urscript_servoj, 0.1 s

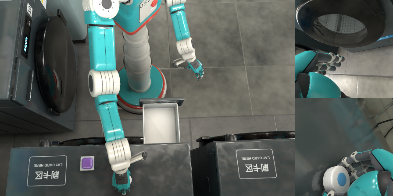R joints 49 40 4 46 14 -61 16, 410 -456 975, 3 -2 -100, 72 -69 3, 29, tips 10 10 82, 14 49 83, 3 49 82, -8 44 80, -18 45 72. L joints 5 7 -35 75 -20 -44 48, 300 55 759, 0 0 -100, -100 0 0, 63, tips 10 8 81, 14 -69 82, 3 -70 83, -8 -70 80, -19 -69 68. Torso joints 447. Camera 423 -383 1775, -18 20 -96, 73 68 1
servoj([0.8528, 0.7034, 0.0706, 0.7947, 0.2419, -1.0734, 0.2764]) # right
rq_move(137) # right
set_thumb([0.010, 0.010, 0.082]) # right
set_index([0.014, 0.049, 0.083]) # right
set_middle([0.003, 0.049, 0.082]) # right
set_ring([-0.008, 0.044, 0.080]) # right
set_little([-0.018, 0.045, 0.072]) # right
servoj([0.0839, 0.1233, -0.6042, 1.3153, -0.3559, -0.7696, 0.8296]) # left
rq_move(0) # left
set_thumb([0.010, 0.008, 0.081]) # left
set_index([0.014, -0.069, 0.082]) # left
set_middle([0.003, -0.070, 0.083]) # left
set_ring([-0.008, -0.070, 0.080]) # left
set_little([-0.019, -0.069, 0.068]) # left
set_torso([0.447])

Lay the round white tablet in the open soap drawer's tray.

servoj([0.7547, 0.7057, 0.0972, 1.0599, 0.2407, -1.2530, 0.3522]) # right
rq_move(201) # right
set_thumb([0.011, 0.024, 0.080]) # right
set_index([0.014, 0.043, 0.082]) # right
set_middle([0.003, 0.045, 0.082]) # right
set_ring([-0.008, 0.045, 0.080]) # right
